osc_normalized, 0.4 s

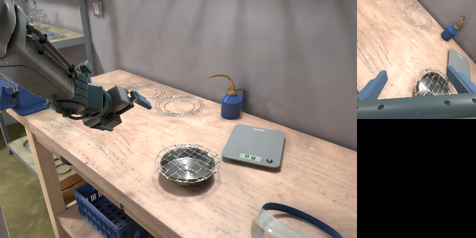R 493 263 182, 77 22 -60, 58 -64 51, 110. Camera 62 -287 527, 67 58 -46, 65 -76 -1

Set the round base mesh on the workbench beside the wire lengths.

[0.025, -0.234, -0.383, -0.559, -0.118, -0.336, -1.00]
